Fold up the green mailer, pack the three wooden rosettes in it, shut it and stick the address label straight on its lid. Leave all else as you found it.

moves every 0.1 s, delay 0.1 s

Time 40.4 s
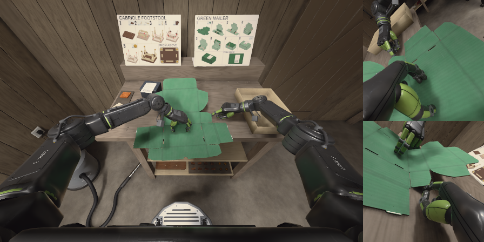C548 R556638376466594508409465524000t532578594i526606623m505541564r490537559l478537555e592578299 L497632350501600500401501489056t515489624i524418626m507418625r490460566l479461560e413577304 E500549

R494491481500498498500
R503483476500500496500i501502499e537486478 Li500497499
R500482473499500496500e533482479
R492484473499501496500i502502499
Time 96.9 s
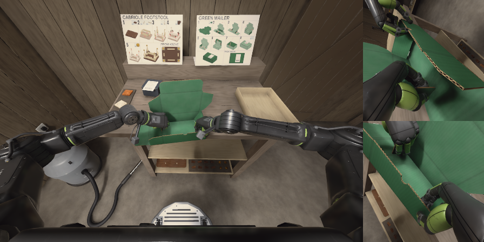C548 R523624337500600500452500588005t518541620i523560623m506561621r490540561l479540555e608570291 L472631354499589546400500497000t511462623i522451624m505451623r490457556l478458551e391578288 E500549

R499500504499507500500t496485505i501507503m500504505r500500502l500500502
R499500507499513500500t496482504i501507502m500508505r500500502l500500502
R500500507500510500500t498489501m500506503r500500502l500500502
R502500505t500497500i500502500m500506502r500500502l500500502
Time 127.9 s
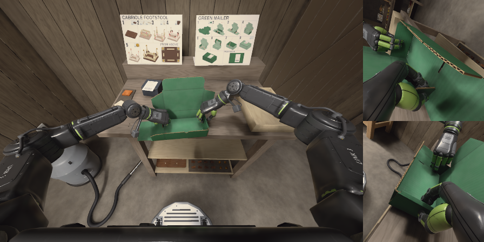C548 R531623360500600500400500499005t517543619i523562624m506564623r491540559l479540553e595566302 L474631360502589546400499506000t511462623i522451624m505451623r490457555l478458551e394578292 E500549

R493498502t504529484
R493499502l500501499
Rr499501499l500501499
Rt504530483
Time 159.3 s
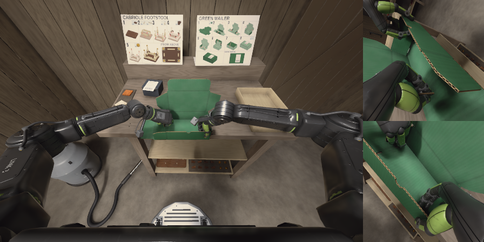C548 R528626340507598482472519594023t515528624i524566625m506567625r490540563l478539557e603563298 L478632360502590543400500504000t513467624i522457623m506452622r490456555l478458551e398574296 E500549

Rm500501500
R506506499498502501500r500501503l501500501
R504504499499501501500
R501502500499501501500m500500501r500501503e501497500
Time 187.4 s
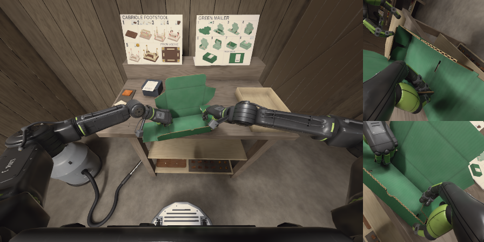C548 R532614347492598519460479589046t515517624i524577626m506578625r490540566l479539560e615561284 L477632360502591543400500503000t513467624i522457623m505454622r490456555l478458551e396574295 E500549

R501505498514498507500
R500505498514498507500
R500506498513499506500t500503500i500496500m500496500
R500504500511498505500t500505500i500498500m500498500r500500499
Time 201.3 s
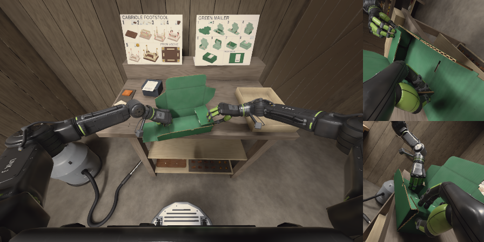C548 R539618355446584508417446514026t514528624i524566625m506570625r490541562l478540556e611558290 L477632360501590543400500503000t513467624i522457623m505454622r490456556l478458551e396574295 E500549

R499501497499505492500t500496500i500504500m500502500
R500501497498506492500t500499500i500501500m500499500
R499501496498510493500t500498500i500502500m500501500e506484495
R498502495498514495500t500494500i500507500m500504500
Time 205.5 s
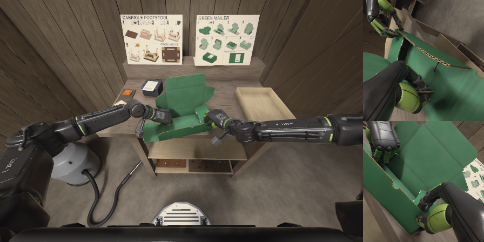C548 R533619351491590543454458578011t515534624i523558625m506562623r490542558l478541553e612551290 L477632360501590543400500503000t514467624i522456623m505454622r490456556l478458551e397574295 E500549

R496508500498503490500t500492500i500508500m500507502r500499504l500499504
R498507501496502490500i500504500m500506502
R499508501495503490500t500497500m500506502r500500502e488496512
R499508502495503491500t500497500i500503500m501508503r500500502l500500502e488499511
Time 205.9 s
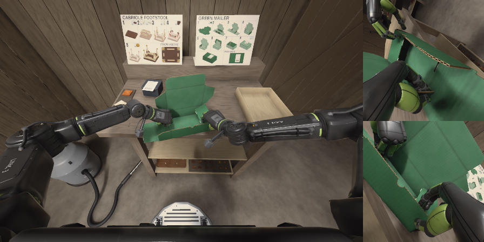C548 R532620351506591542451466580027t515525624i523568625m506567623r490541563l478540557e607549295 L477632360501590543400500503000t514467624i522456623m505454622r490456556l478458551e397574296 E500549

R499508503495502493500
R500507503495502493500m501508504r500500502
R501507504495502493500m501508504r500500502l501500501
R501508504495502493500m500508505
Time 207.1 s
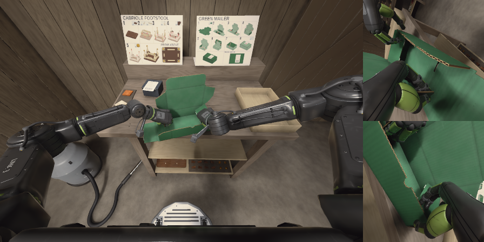C548 R531621353537588529452491587031t515523624i523570625m506568624r490541566l479539559e591542306 L478632361502590543400500503000t514467624i522456623m505454622r490456556l478458551e397574296 E500549

Rm501516506
R507510503497502499500m501518506
Re498500501
Rm501519506
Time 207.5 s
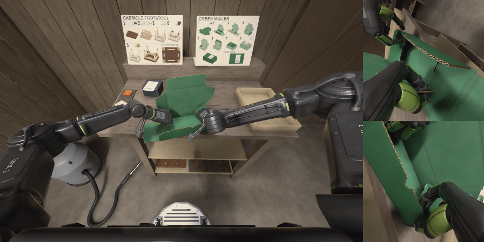C548 R531621353540588528452494588031t515523624i523570625m506567624r490541566l479539559e589541307 L478632361502590543400500503000t514467624i522456623m505454622r490456556l478458551e397574296 E500549

R507510504497501500500
hold
Rm500509503
R507508503496498501500t500498500i500503500m500511502
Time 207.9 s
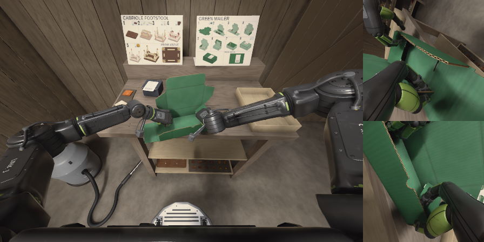C548 R531621353540588528452494587035t515523624i523570625m507576627r490541566l479539559e589540307 L478632360502590543400500503000t514467624i522456623m505454622r490456556l478458551e397574296 E500549

R509507503495491502500m500510502
R510506503494486503500t500496500i500504500m500513502e524502486
R510504503494484503500m500512502e526504484
R509503503494484503500t500495500i500504500m500513501e522502485
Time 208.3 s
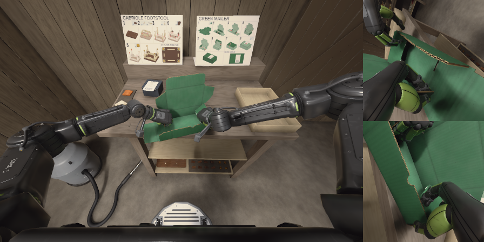C548 R532621353532590529438496579042t515520624i523574625m506580627r490541566l479539559e598540301 L478632360502590543400500503000t514467624i522456623m505454622r490456556l478458551e397574296 E500549

R508502504494484504500m500508500e518499486
R507501504494484504500t500496500i500504500e516500487
R506500503495486505500m500499500e513500489
R506499503496487506500t500497500i500503500e511497490
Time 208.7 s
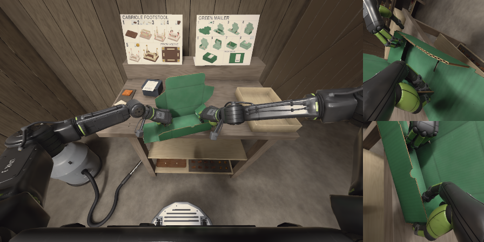C548 R535621354520594529421498561054t515516624i523578625m507590627r490541566l479539559e605540295 L477632360501591542400500503000t514467624i522456623m505454622r490456556l478458551e396574295 E500549

R506500502496487505500m500496499e505493494
R505500502496488505500t500497500i500503500e501490497
R505499502497491504500m499495498e498487499
R505499503498492503500m499494499e499491499
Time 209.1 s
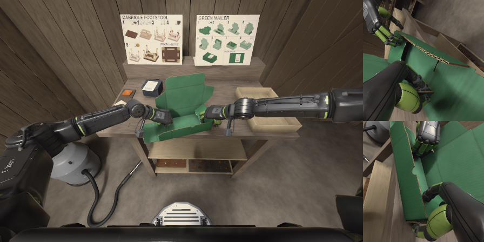C548 R537622354507596525411494546058t515513624i524581625m507589626r490541566l479539559e606536293 L477632360501591542400500503000t514467624i522456623m505454622r490456556l478458551e396574295 E500549

R504499504498492503500m499493499
R503500505496491503500m500493499
R503500504495489503500
R504500504495488504500m500494500
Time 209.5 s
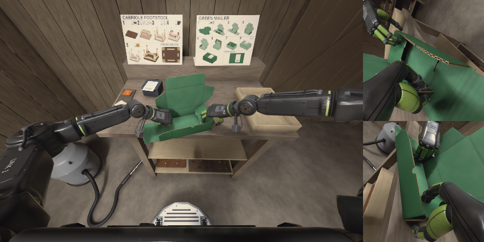C548 R538621356499598522406491534057t515512624i524582625m506585625r490541566l479539559e610544292 L477632360502591542400500503000t514467624i522456623m505454622r490456556l478458551e397574295 E500549

R504500504495488504500t500502500i500499500m500498500
R503500504495488504500t500508500i500496500m500497500r500500499l500500499
R502500504496488504500r500500497l500500498
R501500503496488503500l500500497
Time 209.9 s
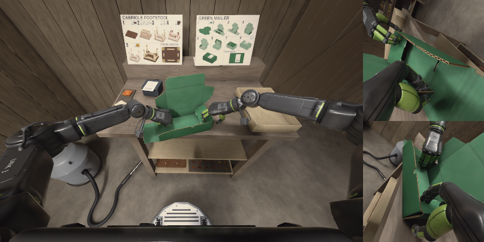C548 R539621357489598514402487517051t515516624i524580625m507584625r490541565l479539559e609554292 L477632360501591542400500503000t514467624i522456623m505454622r490456556l478458551e396574295 E500549

R500500503496488503500r500500497
R499500503497489503500
R498500503497489503500l500501499e486506512
R499500504496489503500t500504500i500495500m500495500
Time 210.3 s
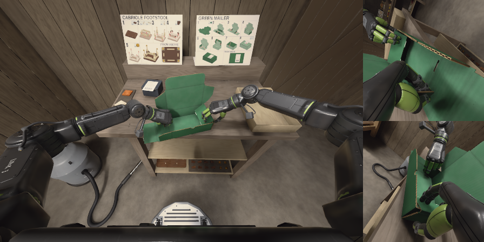C548 R538621358482598506402482500046t515519624i524579625m506582625r490540562l479540556e604558297 L477632360501591542400500503000t514467624i522456623m505454622r490456555l478458551e396574295 E500549

R499499504496489503500r499501499
R499499504497489503500t500504500i500495500
R499500503497490502500t500504500i500495500m500496500e482511510
R499500502498495501500t500504500m500496500
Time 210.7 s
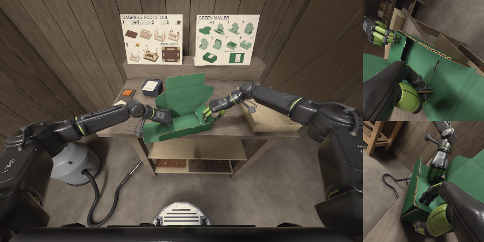C548 R538621360476597497404476485038t515524624i524575625m506578625r490541561l478540555e596562302 L477632360501591542400500503000t514467624i522456623m505454622r490456555l478458551e396574295 E500549

Rt500504499i500495499
Rt500496500i500498500m500497500r500499503l501499503
Rm500496500r500500503l500499502
R501500500500500499500t500499500m500499500r500499504l500499503
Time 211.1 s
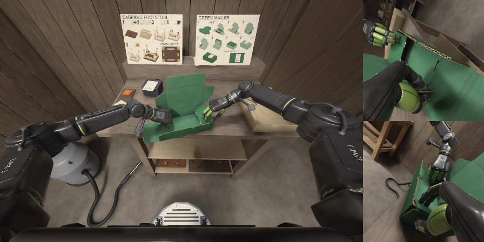C548 R538621360476597495405475482035t515525624i524573625m507575625r490541563l479540557e595563302 L477632360501591542400500503000t514467624i522456623m505454622r490456556l478458551e396574295 E500549

R500501500501499496500t500507499i499496499m500497499r500500501l500500501
R499502500501499494500r500500499l501500499
R498502499501499493500
R499503500501500493500i500497500r500500498
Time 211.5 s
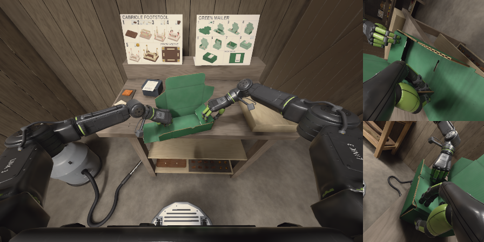C548 R538621360481598496404481481030t515529623i524573625m507575625r490541564l479539558e595561303 L477632360502591542400500503000t514467624i522456623m505454622r490456556l478458551e397574295 E500549

R500503500501500493500l500500499
R500504500501499493500
R500506500501499494500
R501507500501499494500
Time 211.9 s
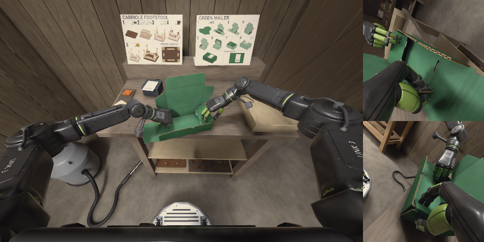C548 R537621360490599498403489479030t515529623i524572625m507574624r490540563l478539557e594559304 L477632360502590543400500503000t514467624i522456623m505454622r490456556l478458551e397574295 E500549

R502508501501499494500
R502509501501499494500
R503510501501499494500
R503511501501499494500
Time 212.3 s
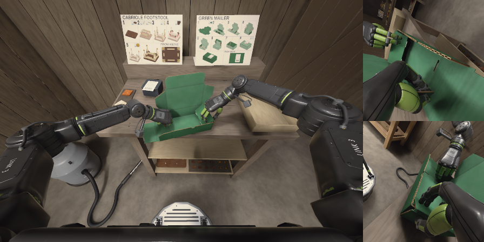C548 R537621360495600500403495477030t515529623i524573625m507575624r490540563l478539556e593557305 L477632360502590543400500503000t514467624i522456623m505454622r490456556l478458551e397574296 E500549

R504512501
R504513501
R505514500
Rm499498501
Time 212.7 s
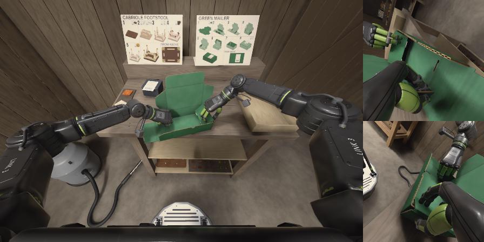C548 R537621361497600500403497477030t515529623i524573625m507574624r490540563l478539556e593557305 L477632360502590543400500503000t514467624i522456623m505454622r490456556l478458551e397574296 E500549

R505515501
hold
hold
hold
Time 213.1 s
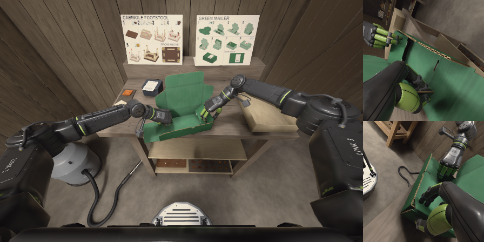C548 R537621361497600500403497476030t515529623i524573625m507575624r490540563l478539556e593557305 L477632360502590543400500503000t514467624i522456623m505454622r490456556l478458551e397574296 E500549

hold
R504511501499500501500
R503507500498500505500
R501503500497501507500
R499499500497501507500
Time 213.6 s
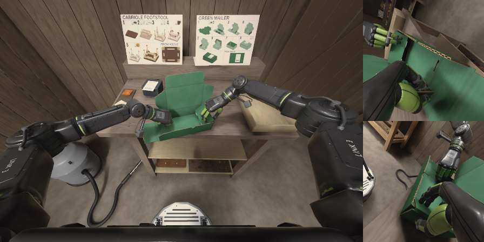C548 R537621360488599497403488477030t515529623i524573625m506574625r490540563l478539556e593560304 L477632360502591542400500503000t514467624i522456623m505454622r490456556l478458551e397574295 E500549

R496499499500500501500
R493501498502500493500t501504499i499497499m500497499
R492502498503500487500t501507499r500501499e495485505
R491505498504500484500t501509499i500498500r500501498l501501499e493481505
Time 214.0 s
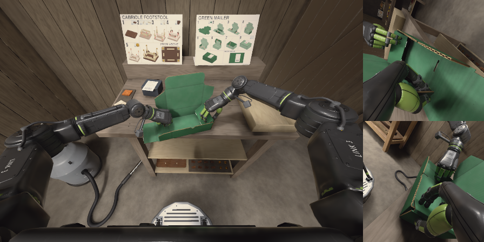C548 R536621360495600499403495477031t515526624i523570625m506572624r490541562l478539556e592557305 L477632360501591542400500503000t514467624i522456623m505454622r490456555l478458551e396574295 E500549

R492507498504500484500t501512497l500501498
R495509498503500485500m500499501r500500498
R497509499501500490500t500509498m500500502r500500499l500500499
hold
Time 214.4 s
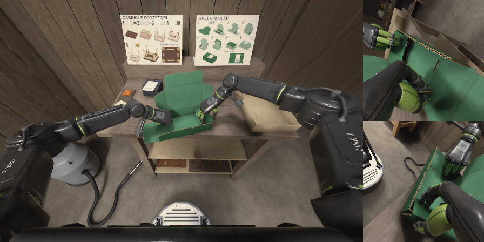C548 R534621360513599504404514477033t516522625i524570625m506570622r490541560l478540555e589552307 L477632360501591542400500503000t514467624i522456623m505454622r490456556l478458551e397574295 E500549

Rr500500501l501500501
Rm500502502
R500507500500500498500
R500503500499500502500
R500500500498500505500
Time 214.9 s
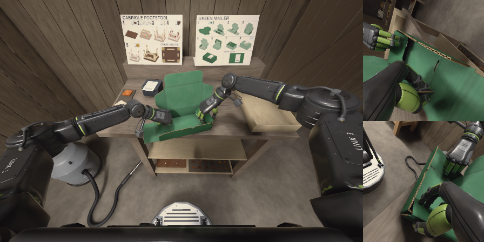C548 R534621360511599503403512477034t516521625i524570625m506570623r490541561l479540555e590553307 L477632360501591542400500503000t514467624i522456623m505454622r490456556l478458551e397574295 E500549

R497500499499500504500
R495501498
R492503498500500496500t500512498m500500501
R490506497501500491500t500514498m500499500r500500499l500500499
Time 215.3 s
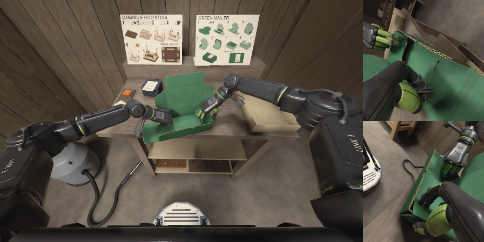C548 R534621360510600502403510477036t515519625i524569625m506571624r490541561l479540555e589553307 L477632360501591542400500503000t514467624i522456623m505454622r490456555l478458551e396574295 E500549

R491508497502500489500t500516497m500498500r500501498
R493510498503500489500t501520496l500500498
R496512499502500490500i500499500m500501501
R498513499501499491500i499497500m500500502r500500499
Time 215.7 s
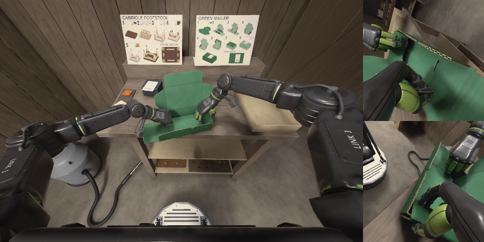C548 R533622360523597506405524479037t515517625i524569625m506568622r490542559l478540554e586550309 L477632360501591542400500503000t514467624i522456623m505454622r490456555l478458551e396574296 E500549

Rt501522496m500500502
R498511499500500497500t501523495i499497499
Rt501524495i499497499m500500501
Rt501525495
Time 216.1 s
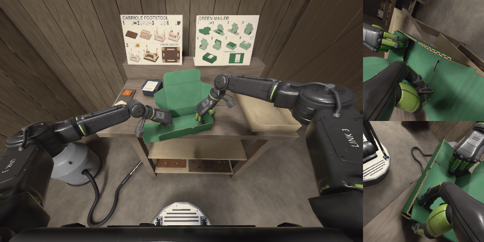C548 R533623360527596507406528478036t516517625i523568624m506567622r490542559l478540553e585550309 L477632360501591542400500503000t514467624i522456623m505454622r490456555l478458551e396574296 E500549

R499510500499500499500t501526494i499496499m500499501
R501508500498500504500t501527494
R503505500497500510500t501528493i499495499m500498501e509509496
R504503500496501513500t501528493i500494499
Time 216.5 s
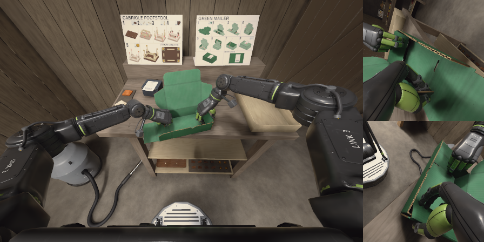C548 R534623360519598505404519478034t515520625i523568624m506569623r490542559l478540553e588551308 L477632360502591542400500503000t514467624i522456623m505454622r490456555l478458551e397574295 E500549

R504501500496501513500t502527493i500493499m500494499r500501499l500501499
R503500500496501514500i499492498m499491497
R502499500497501513500i499491498m499489497r500501498l500501499
R500499500498500508500t502519495i499494498m500494498l500500499
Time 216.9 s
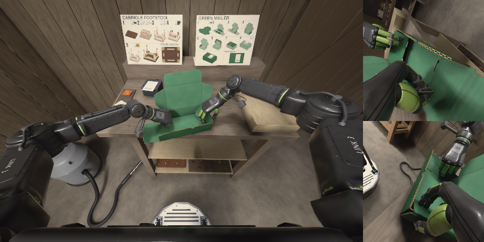C548 R535622360498600500402498479027t515525624i523566624m506568623r490543558l478541552e592557305 L477632360501591542400500503000t514467624i522456623m505454622r490456555l478458551e396574295 E500549

Rt501514497i500498500m500498500l500500499
Rt501509498i500501500m500499500r499500499
Rt501507499i500502500m500501500
Rt501505499i500503500m500502500
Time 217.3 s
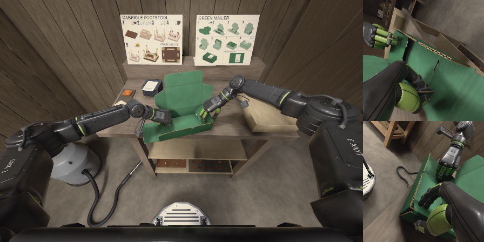C548 R535621360496600499402496479028t515525624i523567624m506569623r490543556l478541551e592558305 L477632360501591542400500503000t514467624i522456623m505454622r490456555l478458551e396574295 E500549

Rt500504500i500503501m500502501r500500501l501500501
Ri500501501m500500501
Rt501508499i500498500m500497500
Rm500497499
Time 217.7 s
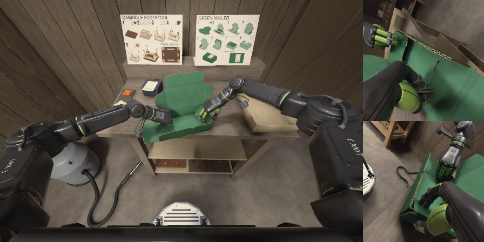C548 R535621360496600499402496479031t515524625i523569625m506570624r490543557l478541552e592557305 L477632360501591542400500503000t514467624i522456623m505454622r490456555l478458551e396574295 E500549

R497501499t500504499i500499499m500499499
R496501499t500499500i500501500m500501500
R495501498t500498500i500504500m500503500
Rt500498500i500505501m500504501
R497500499
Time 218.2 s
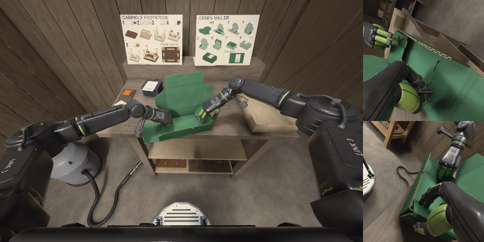C548 R534622359496600499402496479038t515519625i523572625m506573624r490543557l478541552e592558305 L477632360501591542400500503000t514467624i522456623m505454622r490456555l478458551e396574295 E500549

Rm500501500
Ri500499500
hold
Rt501503500
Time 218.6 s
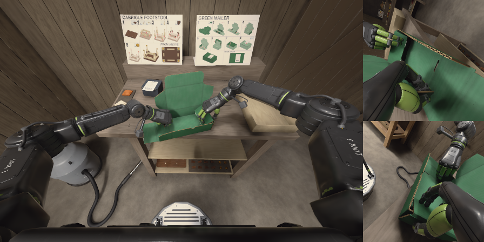C548 R534622359496600499402496479040t515518625i523573625m506574624r490543557l478541552e592558305 L477632360502591542400500503000t514467624i522456623m505454622r490456555l478458551e396574295 E500549

R497500499m500499500
R496500499t501504499m500498500
R495500499
R494500498t501506499
Rt501507499
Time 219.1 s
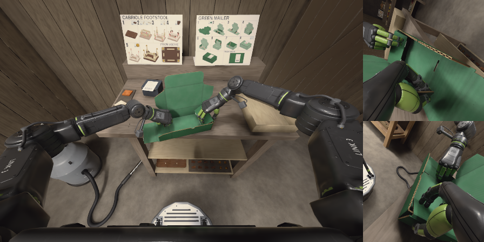C548 R533622359496600499402496479042t515516625i523572625m506572624r490543557l478541552e592558305 L477632360501591542400500503000t514467624i522457623m505454622r490456555l478458551e396574295 E500549

Rt500505499m500501501r500498509l501498507
R498500499t500507499i500497500m500499501r500498507l501498506
Rt500510499i500496500m500498500r500499502l500499502
Rt500509499r500500497l500500498
